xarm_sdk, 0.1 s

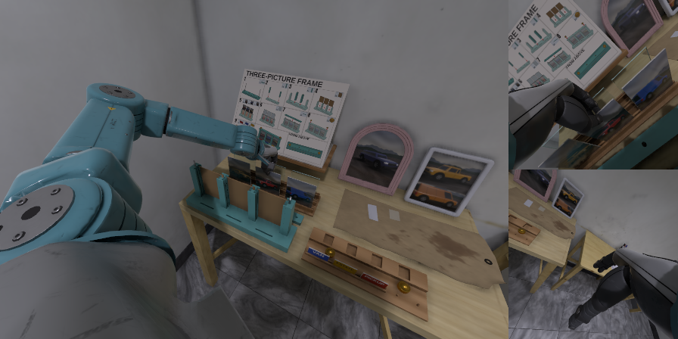R 396 -334 283, 0 0 -100, 100 0 0, 96, tips 15 -12 123, 21 106 124, 4 106 125. L 513 466 137, 9 3 -100, -94 -32 -10, 0, tips 17 -42 122, 22 -55 123, 4 -54 122. Base. Head 51 39. Camera 119 66 604, 49 60 -63, 77 -64 0
right.set_servo_cartesian([395.7, -333.9, 282.9, -180.0, 0.0, 90.0])
right.set_gripper_position(850)
right.move_thumb(15.1, -12.0, 123.1)
right.move_index(21.2, 105.6, 124.2)
right.move_middle(4.1, 106.3, 125.3)
left.set_servo_cartesian([512.7, 466.2, 137.1, -174.3, 0.1, -71.2])
left.set_gripper_position(0)
left.move_thumb(16.7, -41.9, 122.5)
left.move_index(21.8, -54.9, 123.1)
left.move_middle(4.4, -54.2, 121.9)
base.move(0.0, 0.0, 0.0)
head.move(50.6, 39.4)

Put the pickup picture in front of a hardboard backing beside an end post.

right.set_servo_cartesian([395.5, -333.8, 282.8, -180.0, 0.0, 90.0])
right.move_thumb(15.0, -12.0, 123.1)
right.move_index(21.2, 105.6, 124.3)
right.move_middle(4.0, 106.3, 125.3)
left.set_servo_cartesian([512.4, 465.9, 143.2, -174.8, 0.1, -71.2])
left.move_thumb(17.6, -52.3, 118.3)
left.move_index(21.2, -47.9, 120.3)
left.move_middle(5.1, -47.9, 118.3)
base.move(-0.1, 0.0, 0.0)
